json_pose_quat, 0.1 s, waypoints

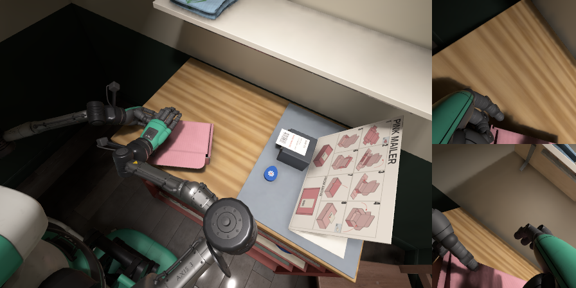R 532 24 980, 47 5 -88, 88 6 47, 96, tips 14 -37 105, 21 130 107, 4 130 108, -12 130 104, -31 124 84. L 592 91 934, 31 -88 -35, -67 -47 58, 49, tips 15 -3 124, 15 -90 126, 7 -44 74, -10 -40 66, -21 -39 59. Base. Camera 233 -308 1640, 46 19 -87, 48 -88 6
{"right": {"position": [0.532, 0.024, 0.980], "rotation": [0.162, 0.659, 0.711, 0.183], "gripper": 0.096, "thumb": [0.014, -0.037, 0.105], "index": [0.021, 0.130, 0.107], "middle": [0.004, 0.130, 0.108], "ring": [-0.012, 0.130, 0.104], "little": [-0.031, 0.124, 0.084]}, "left": {"position": [0.592, 0.091, 0.934], "rotation": [0.462, 0.789, -0.229, 0.333], "gripper": 0.049, "thumb": [0.015, -0.003, 0.124], "index": [0.015, -0.090, 0.126], "middle": [0.007, -0.044, 0.074], "ring": [-0.010, -0.040, 0.066], "little": [-0.021, -0.039, 0.059]}, "base": [0.000, 0.000, 0.000]}

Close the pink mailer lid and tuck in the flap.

{"right": {"position": [0.529, 0.023, 0.969], "rotation": [0.180, 0.654, 0.706, 0.202], "thumb": [0.012, -0.037, 0.105]}, "left": {"position": [0.587, 0.091, 0.926], "rotation": [0.429, 0.766, -0.299, 0.373], "thumb": [0.015, -0.004, 0.125], "index": [0.015, -0.090, 0.125], "middle": [0.007, -0.043, 0.073]}, "base": [0.000, 0.001, -0.001]}
